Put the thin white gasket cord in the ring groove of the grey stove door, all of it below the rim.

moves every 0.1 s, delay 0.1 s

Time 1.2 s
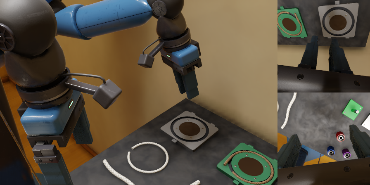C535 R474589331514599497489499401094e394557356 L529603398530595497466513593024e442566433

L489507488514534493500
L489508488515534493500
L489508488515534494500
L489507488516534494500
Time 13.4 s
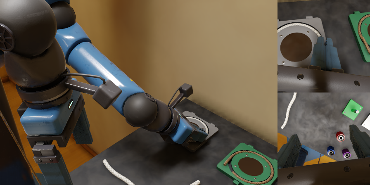C535 R474589331514599497489499401094e394557356 L541637397571563531540500408004e447566429

hold
L500500500500500500512
hold
hold
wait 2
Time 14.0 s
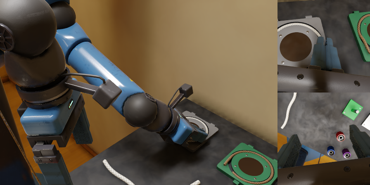C535 R474589331514599497489499401094e394557356 L541637397571563531539500408010e447566429

hold
L499494500500500500540
L497485499500500500540
L490476496500500500530
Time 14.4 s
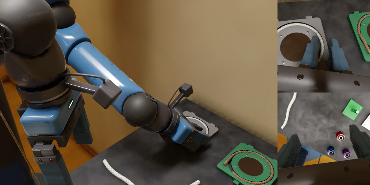C535 R474589331514599498489499401094e394557356 L541636397571563531539500408030e446566430

L480470492
L472469489
L467473487
L463478485
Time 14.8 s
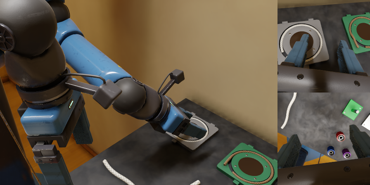C535 R474589331513599498489499401094e394557356 L533624394571563530539500408056e441566435

L461483483
L465488485
L473491489
L483495494
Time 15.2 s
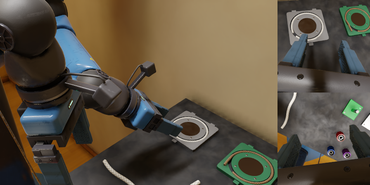C535 R474589331514599497489499401094e394557356 L517616387571563530539500408060e440566440

L493499498
hold
hold
hold
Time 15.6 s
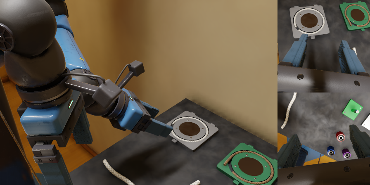C535 R474589331514599497489499401094e394557356 L512614385571563531539500408060e440566440

hold
hold
hold
hold
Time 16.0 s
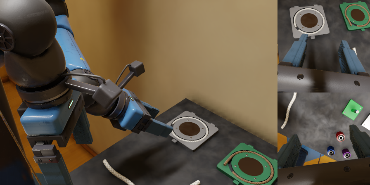C535 R474589331514599497489499401094e394557356 L513615385571563531539500408060e440566440

hold
hold
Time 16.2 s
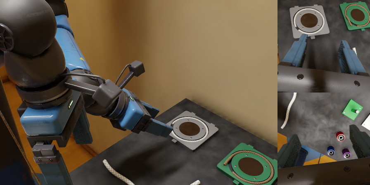C535 R474589331514599497489499401094e394557356 L512615385571563531539500408060e440566440

hold
hold
L500499500
done
